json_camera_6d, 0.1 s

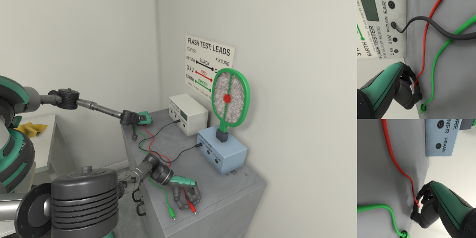R 49 316 626, 32 93 -18, 90 -24 37, 4, tips 17 32 107, 18 59 108, 6 44 74, -10 40 66, -22 39 59. L -210 30 1069, -30 22 93, -92 20 -34, 2, tips 17 -34 106, 18 -59 108, 6 -43 73, -10 -40 64, -21 -39 58. Base. Camera 1507, 0 -84 -54
{"right": {"position": [0.049, 0.316, 0.626], "rotation": [-0.299, 0.286, 0.911, 0.898, -0.240, 0.370], "gripper": 0.004, "thumb": [0.017, 0.032, 0.107], "index": [0.018, 0.059, 0.108], "middle": [0.006, 0.044, 0.074], "ring": [-0.010, 0.040, 0.066], "little": [-0.022, 0.039, 0.059]}, "left": {"position": [-0.210, 0.030, 1.069], "rotation": [0.258, 0.956, -0.141, -0.919, 0.198, -0.341], "gripper": 0.002, "thumb": [0.017, -0.034, 0.106], "index": [0.018, -0.059, 0.108], "middle": [0.006, -0.043, 0.073], "ring": [-0.010, -0.040, 0.064], "little": [-0.021, -0.039, 0.058]}, "base": [0.000, 0.000, 0.000]}

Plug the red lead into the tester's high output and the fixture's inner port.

{"right": {"position": [0.050, 0.311, 0.623], "rotation": [-0.315, 0.290, 0.904, 0.886, -0.253, 0.390], "gripper": 0.000, "thumb": [0.020, 0.052, 0.095], "index": [0.022, 0.041, 0.096], "middle": [0.006, 0.044, 0.071], "ring": [-0.010, 0.040, 0.064], "little": [-0.021, 0.040, 0.057]}, "left": {"position": [-0.208, 0.022, 1.065], "rotation": [0.247, 0.958, -0.145, -0.926, 0.189, -0.327], "gripper": 0.000, "thumb": [0.019, -0.045, 0.100], "index": [0.021, -0.047, 0.101], "middle": [0.006, -0.043, 0.070], "ring": [-0.010, -0.040, 0.061], "little": [-0.020, -0.039, 0.055]}, "base": [0.000, 0.000, 0.000]}
